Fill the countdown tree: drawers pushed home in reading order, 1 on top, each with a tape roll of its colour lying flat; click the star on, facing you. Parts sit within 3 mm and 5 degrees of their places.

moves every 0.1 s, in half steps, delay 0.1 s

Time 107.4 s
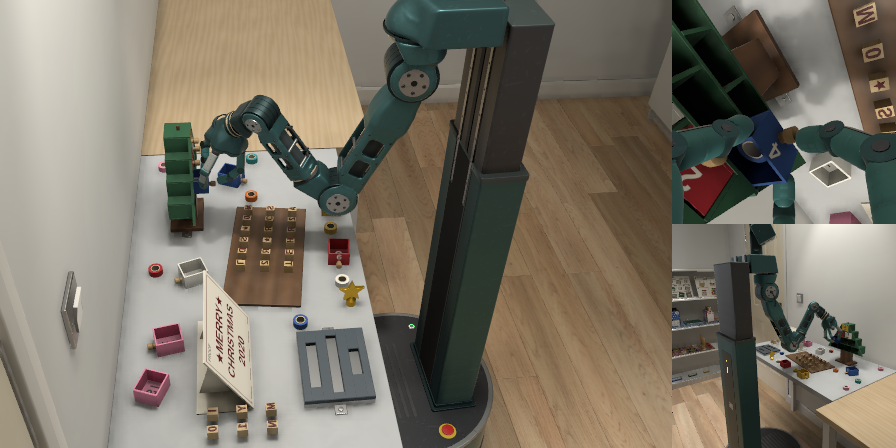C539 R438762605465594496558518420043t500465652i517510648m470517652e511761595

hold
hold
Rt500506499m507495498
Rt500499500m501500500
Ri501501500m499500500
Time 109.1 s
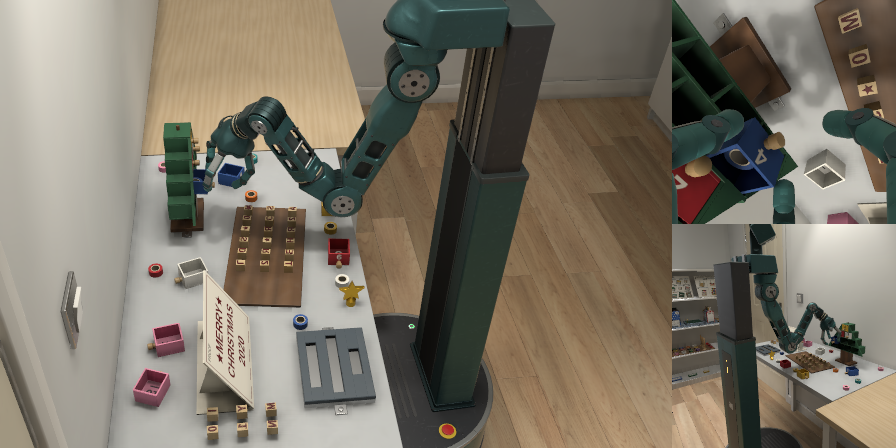C539 R443764606465594496555516418069t500457652i536521652m463522653e513763595

R532524535495516498500
R516518532495514498500
R499510526497510497500
R487500516497506499500
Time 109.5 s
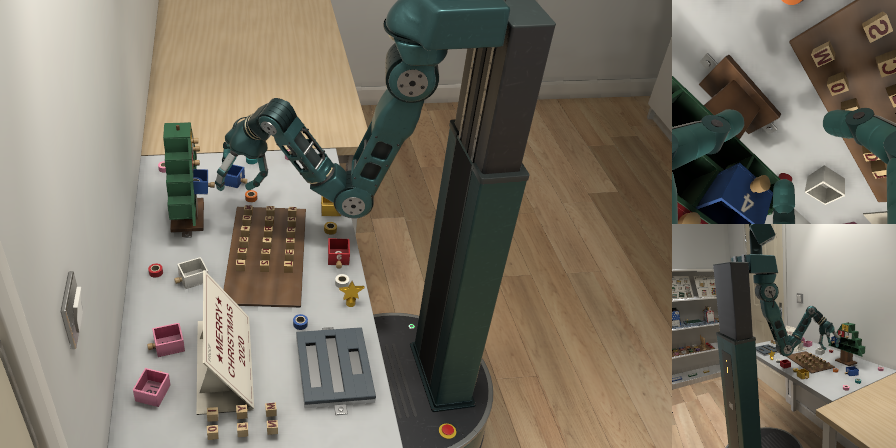C539 R448768613466594495546512412069t500457652i537521652m463522653e520765597

R476490505
R469488497
R467494493
R470498494
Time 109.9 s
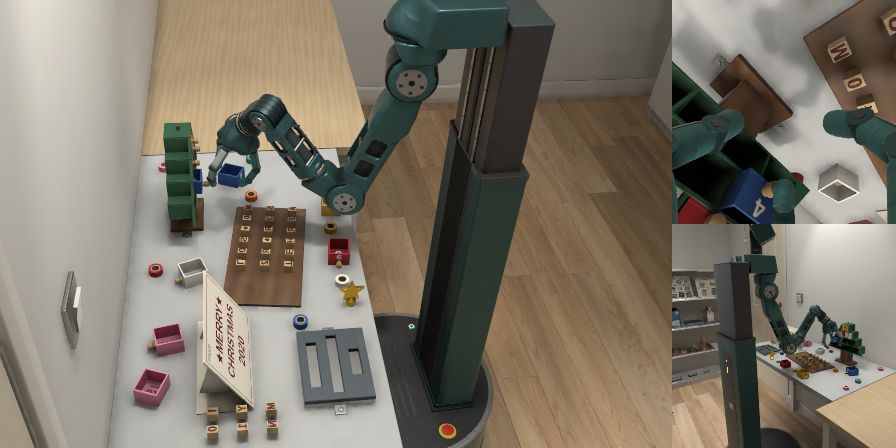C539 R443767613467594495544511411069t500457652i537521652m463521653e515763598

R480500497
R487500499
hold
R496500500
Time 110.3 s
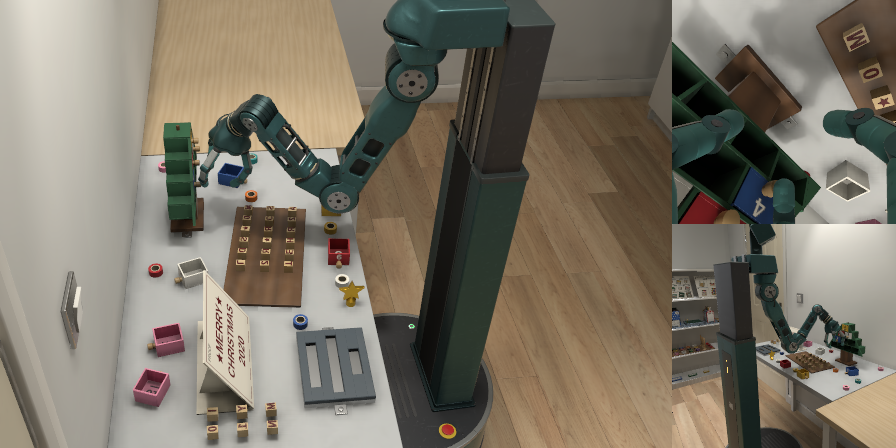C539 R439767613467594495545511411068t500457652i537521652m464521652e512762598

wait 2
Rm498501500
R498500501
R507500502m497502500
R523500504
R540502515499504498500t500505500i496498500m504498500
